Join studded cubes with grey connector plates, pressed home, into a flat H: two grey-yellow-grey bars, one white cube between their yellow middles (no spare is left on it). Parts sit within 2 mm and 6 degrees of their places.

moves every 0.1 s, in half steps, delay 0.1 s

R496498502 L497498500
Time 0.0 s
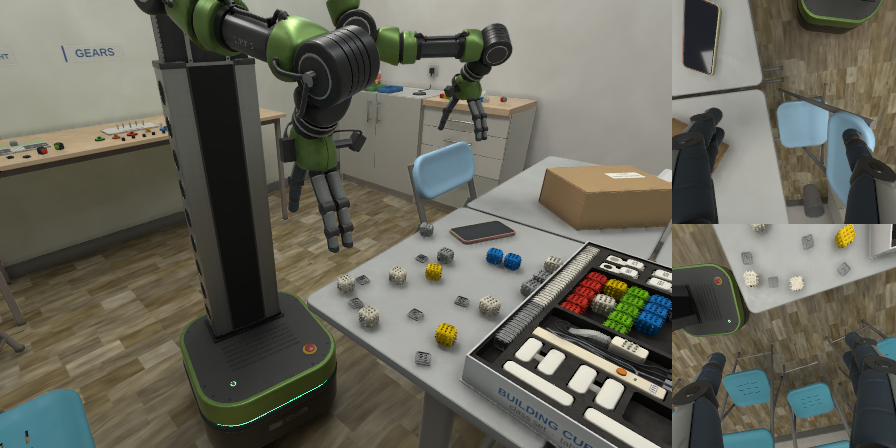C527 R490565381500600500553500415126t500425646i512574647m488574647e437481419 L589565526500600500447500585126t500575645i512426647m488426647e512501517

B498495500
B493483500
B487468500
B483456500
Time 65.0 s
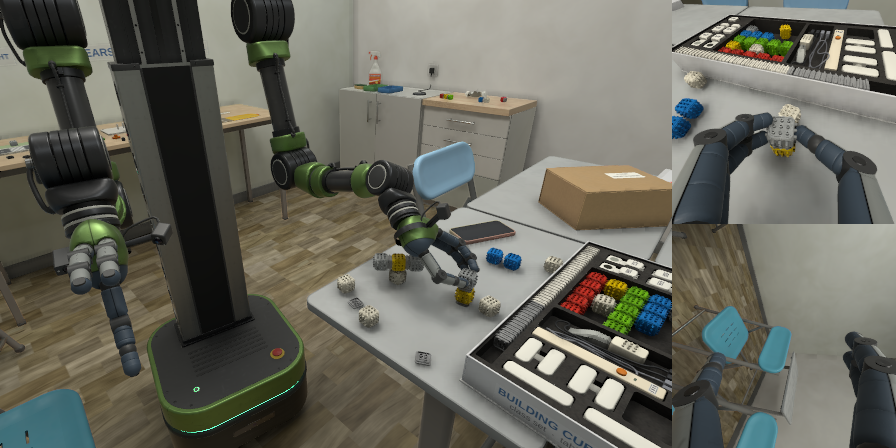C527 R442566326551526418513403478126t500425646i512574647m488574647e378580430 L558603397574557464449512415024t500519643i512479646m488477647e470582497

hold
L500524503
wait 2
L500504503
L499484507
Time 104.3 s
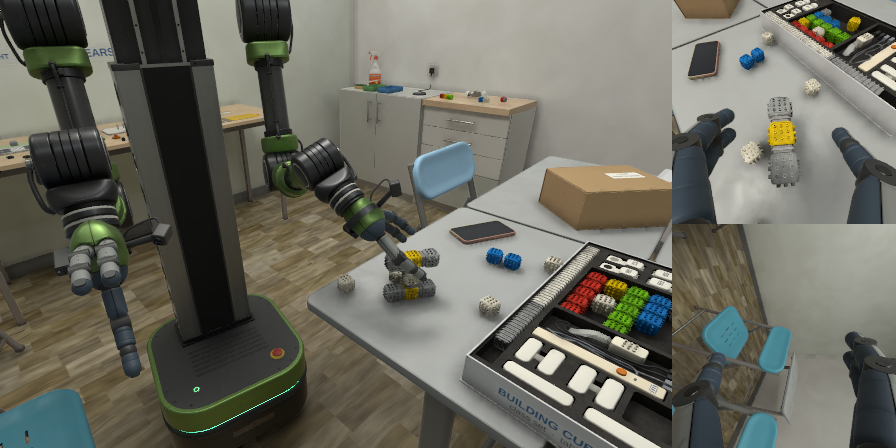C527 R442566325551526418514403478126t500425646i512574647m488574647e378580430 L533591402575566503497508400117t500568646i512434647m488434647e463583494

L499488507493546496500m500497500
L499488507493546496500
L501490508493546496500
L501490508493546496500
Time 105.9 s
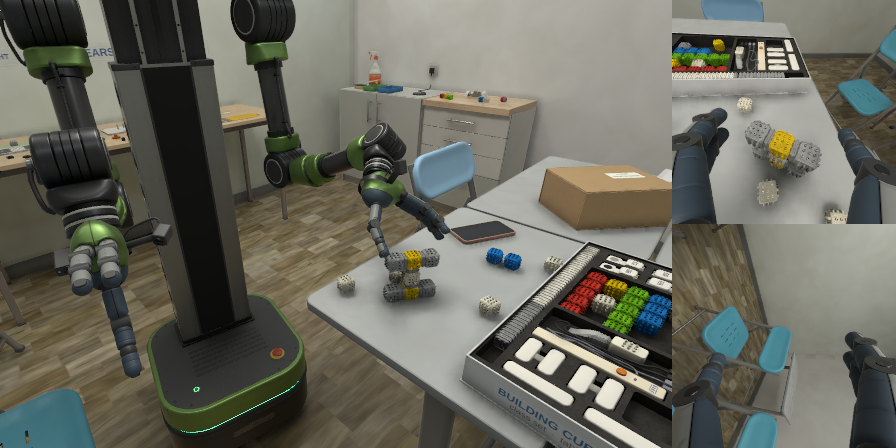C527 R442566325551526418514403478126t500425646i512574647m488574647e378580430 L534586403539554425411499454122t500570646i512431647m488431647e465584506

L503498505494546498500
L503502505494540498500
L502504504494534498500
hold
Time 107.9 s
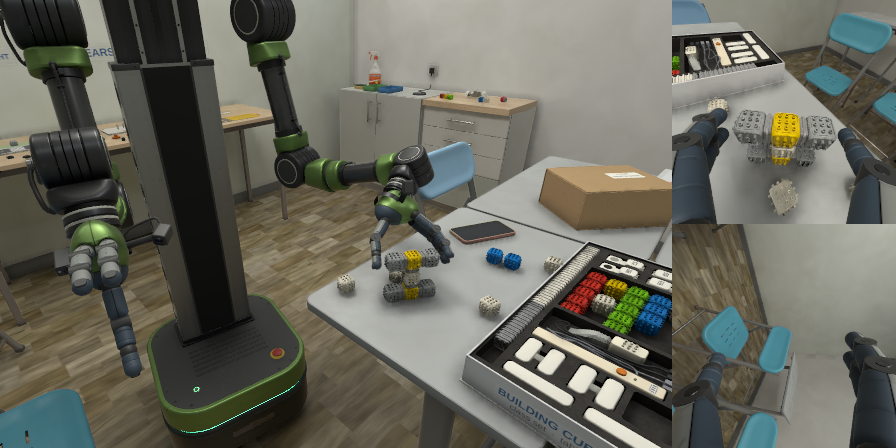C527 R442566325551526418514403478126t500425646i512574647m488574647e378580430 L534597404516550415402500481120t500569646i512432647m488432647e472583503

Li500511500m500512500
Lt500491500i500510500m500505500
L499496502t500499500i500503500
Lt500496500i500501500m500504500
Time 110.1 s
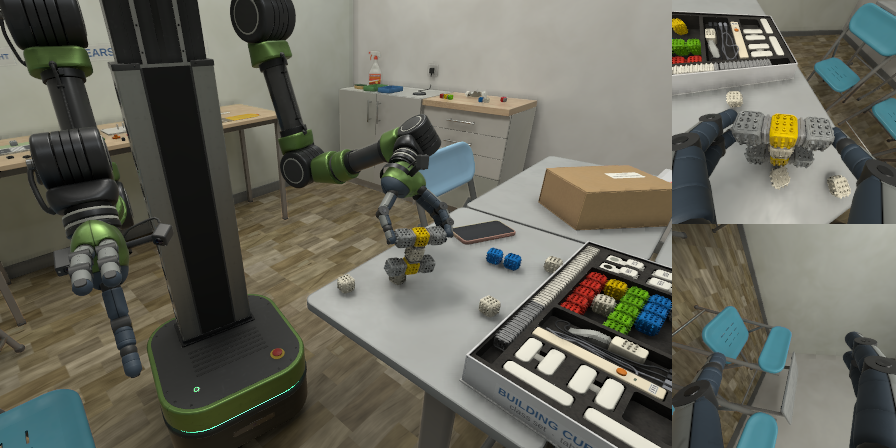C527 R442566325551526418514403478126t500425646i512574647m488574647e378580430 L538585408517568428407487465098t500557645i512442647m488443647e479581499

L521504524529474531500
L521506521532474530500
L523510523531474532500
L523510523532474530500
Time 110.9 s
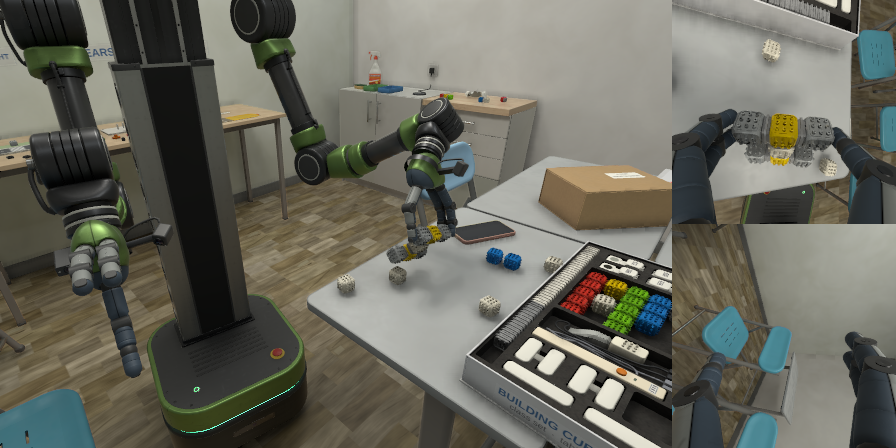C527 R442566325551526418514403478126t500425646i512574647m488574647e378580430 L546590416505591460430474433098t500557645i512442647m488443647e489576493

L523520523531476532500
L523522523532476530500
L524524521530476529500
L524524521530474529500
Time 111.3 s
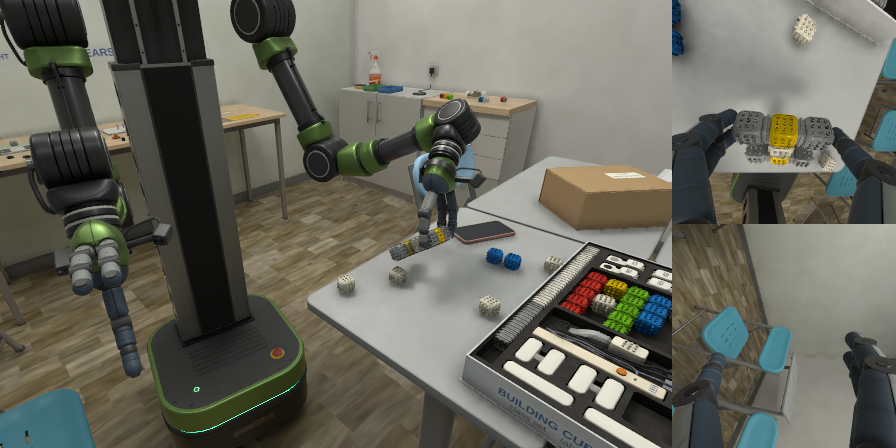C527 R442566325551526418514403478126t500425646i512574647m488574647e378580430 L549594420491597476445475420098t500557645i512442647m488443647e495573490

L523526523530474529500
L524528524532474530500
L524532524532474530500
L523534523532474530500
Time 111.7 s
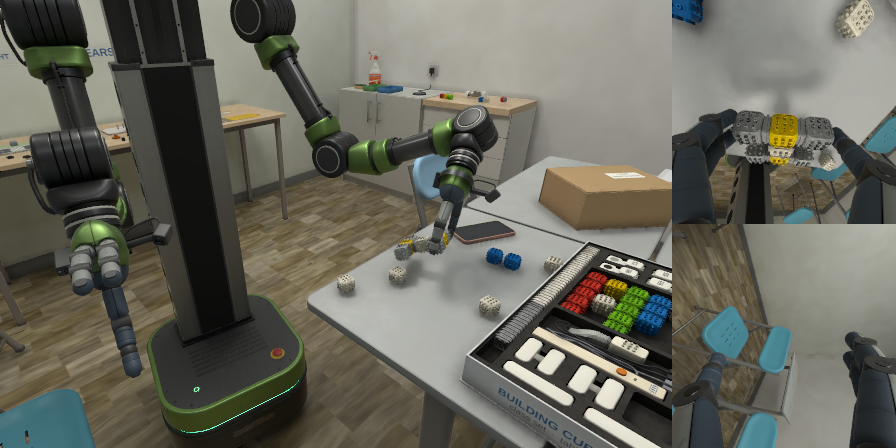C527 R442566325551526418514403478126t500425646i512574647m488574647e378580430 L553598424476597491462482409098t500557645i512442647m488443647e502569487

L523536523530474529500
L523540523530476529500
L523544523527476526500t500480501
L518546519523480523500
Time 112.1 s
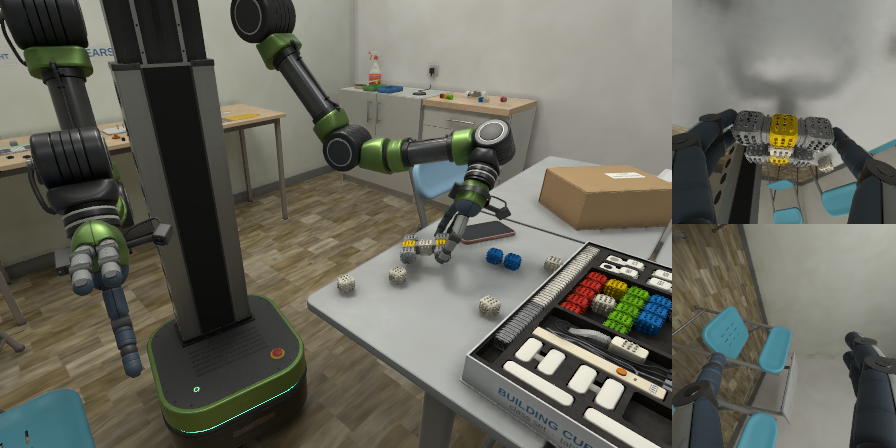C527 R442566325551526418514403478126t500425646i512574647m488574647e377580430 L557605428460591503478493403098t500557645i512442647m488443647e509563485

L512542513517486517500
L506532508
L502520504
L499510502
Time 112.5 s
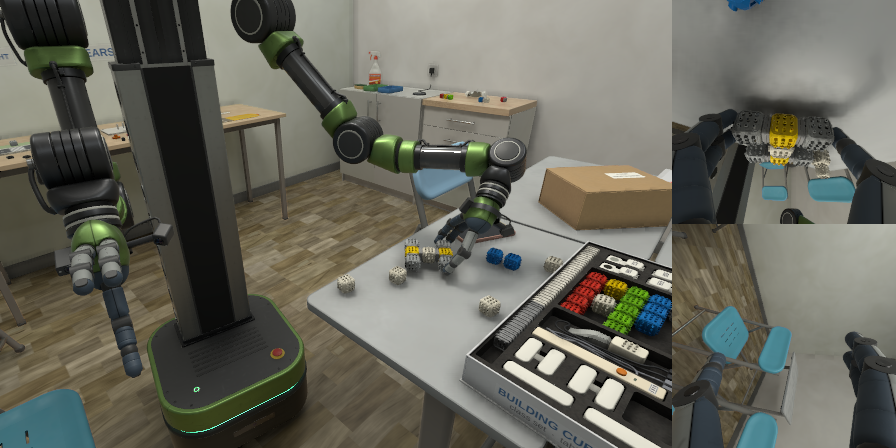C527 R442566325551526418514403478126t500425646i512574647m488574647e377580430 L559612430450586508486501401098t500557645i512442647m488443647e513559484

L497504500
hold
hold
L499498502
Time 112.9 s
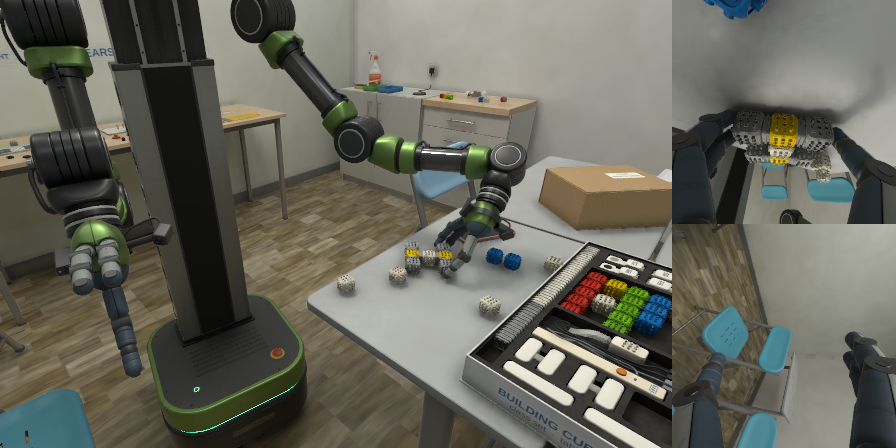C527 R442566325551526418514403478126t500425646i512574647m488574647e377580430 L559613430450586508486501401098t500557645i512442647m488443647e513559484

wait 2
Lt500490501i500508501m500508501
Lt500499500i500500501m500500501
Lt500501500i500498500m500499500
Lt500503500i500498500m500498500
Lt500504500i500497500m500497500
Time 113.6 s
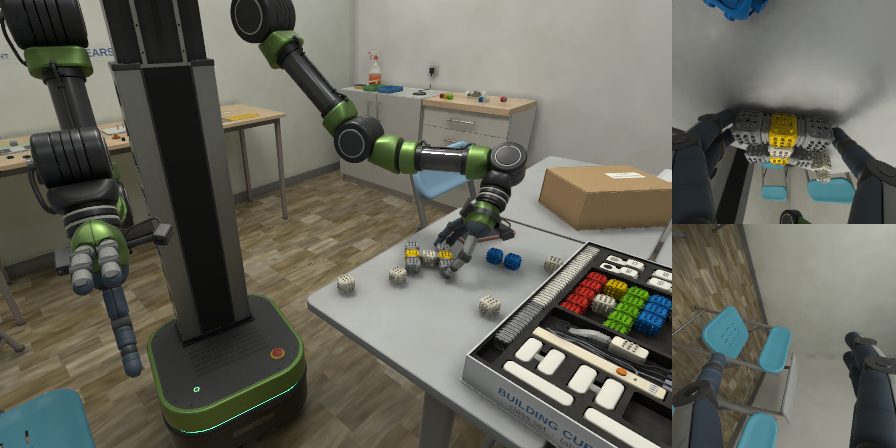C527 R442566325551526418514403478126t500425646i512574647m488574647e377580430 L559613430450587508486501401102t500559645i512440647m488440647e513559484

Lt500509500i500493500m500493500
Lt500507500i500495500m500494500
hold
hold
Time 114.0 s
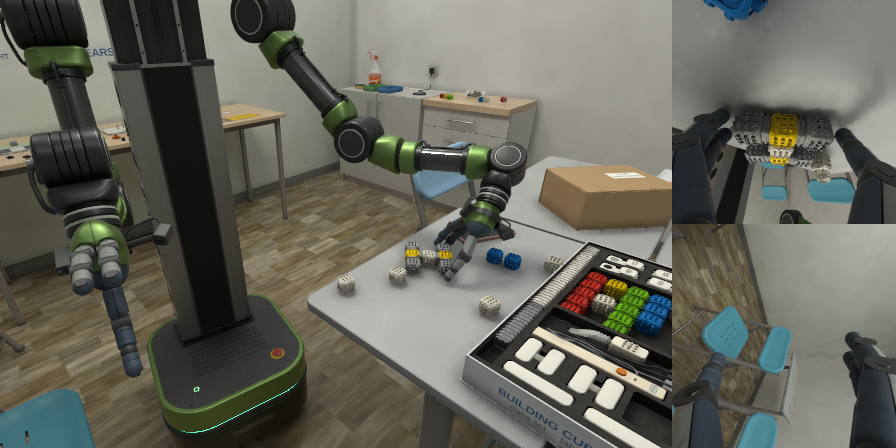C527 R442566325551526418514403478126t500425646i512574647m488574647e377580430 L559613430450586508486501401117t500568645i512434647m488433647e513559484

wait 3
L497472500
L497444500500500497500
L497418500498500485500
L496406502495500472500
L493400502493500462500
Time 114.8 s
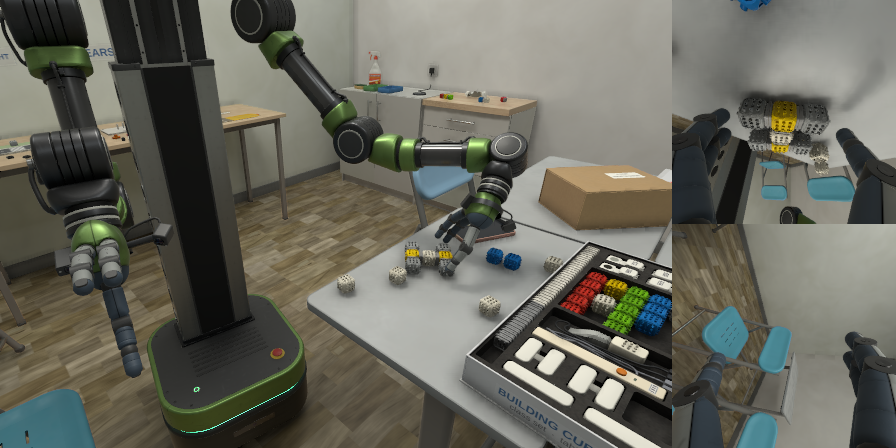C527 R442566325551526418514403478126t500425646i512574647m488574647e377580430 L559605430454589507486501401117t500568645i512434647m488433647e510562485

L490402502493500457500
L490414502493500459500
L493430502495500466500
L496454502496500480500
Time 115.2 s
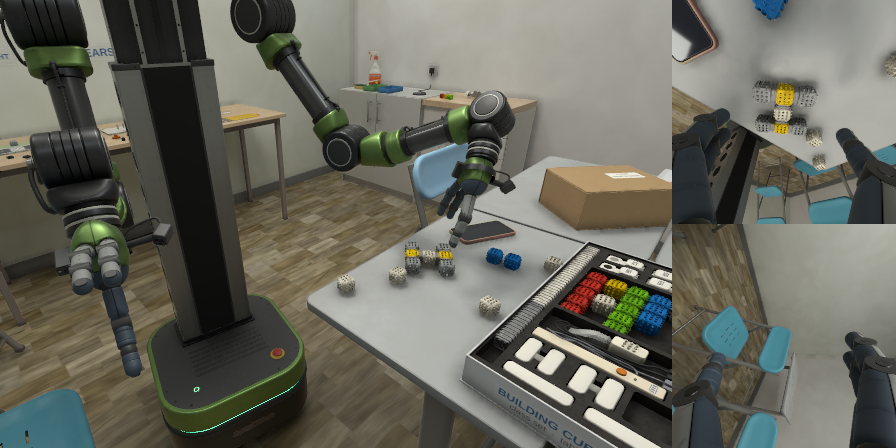C527 R442566325551526418514403478126t500425646i512574647m488574647e377580430 L559590430477597503486500401117t500568645i512434647m488433647e504567486

hold
hold
hold
hold
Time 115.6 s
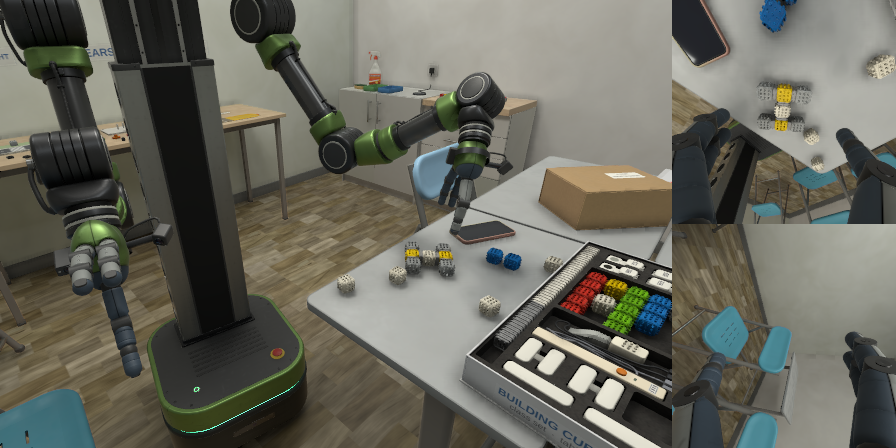C527 R442566325551526418514403478126t500425646i512574647m488574647e378580430 L559586430482598502486500401117t500568645i512434647m488433647e503567486

hold
hold
hold
hold
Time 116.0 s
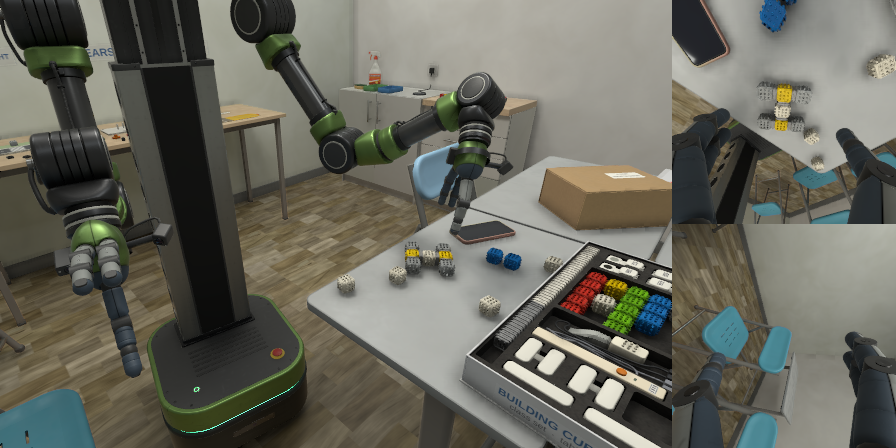C527 R442566325551526418514403478126t500425646i512574647m488574647e378580430 L559586430482598502486500401117t500568645i512434647m488433647e503567486

hold
hold
hold
hold
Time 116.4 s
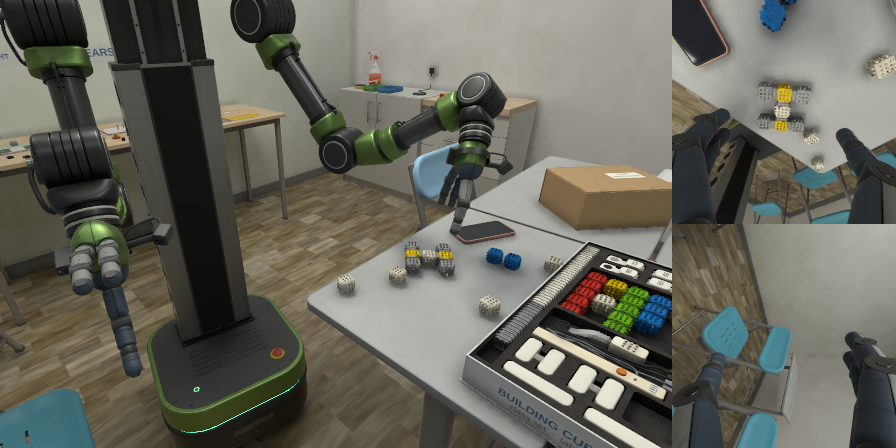C527 R442566325551526418514403478126t500425646i512574647m488574647e378580430 L559586430482598502486500401117t500568645i512434647m488433647e503567486

done
